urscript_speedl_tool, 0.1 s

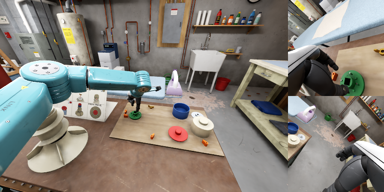R 439 22 69, 0 100 0, 31 0 95, 96, tips 15 -12 123, 21 106 124, 4 106 125. L -52 371 484, -1 100 0, 53 1 -85, 27, tips 15 -18 124, 15 -76 125, 6 -44 74. Base. Head 18 32. Camera 443, 0 53 85, 100 0 0

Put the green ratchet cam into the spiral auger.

speedl(in_tool([0.000, 0.000, 0.000, 0.00, 0.00, 0.00]), a=5) # right
rq_move(0) # right
set_thumb([0.000, 0.000, 0.000]) # right
set_index([0.000, 0.000, 0.000]) # right
set_middle([0.000, 0.000, 0.000]) # right
speedl(in_tool([-0.002, 0.002, 0.005, 0.00, 0.00, 0.00]), a=5) # left
rq_move(184) # left
set_thumb([0.000, 0.000, 0.000]) # left
set_index([0.000, 0.000, 0.000]) # left
set_middle([0.000, 0.000, 0.000]) # left
set_base([0.000, 0.000, 0.00])
set_head([0.00, 0.00])
